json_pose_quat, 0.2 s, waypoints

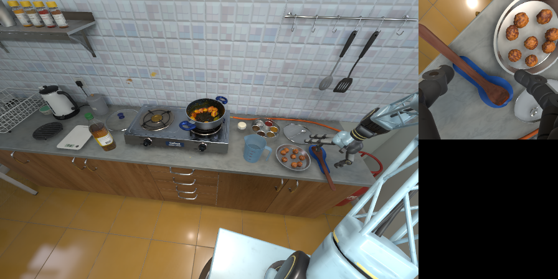R 692 -244 140, 5 18 -98, 57 80 18, 90, tips 0 -63 176, 30 125 157, 0 50 178, -30 124 157. Base. Head 16 48. Camera 16 225 845, 65 18 -74, 27 -96 0
{"arm": {"position": [0.692, -0.244, 0.140], "rotation": [0.001, -0.298, -0.950, -0.096], "gripper": 0.090, "thumb": [0.000, -0.063, 0.176], "index": [0.030, 0.125, 0.157], "middle": [0.000, 0.050, 0.178], "ring": [-0.030, 0.124, 0.157]}, "base": [0.000, 0.000, 0.000], "head": [0.275, 0.832]}

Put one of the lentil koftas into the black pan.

{"arm": {"position": [0.704, -0.230, 0.136], "rotation": [-0.007, -0.371, -0.925, -0.086], "gripper": 0.071, "thumb": [0.000, -0.054, 0.176], "middle": [0.000, 0.038, 0.178], "ring": [-0.030, 0.124, 0.158]}}
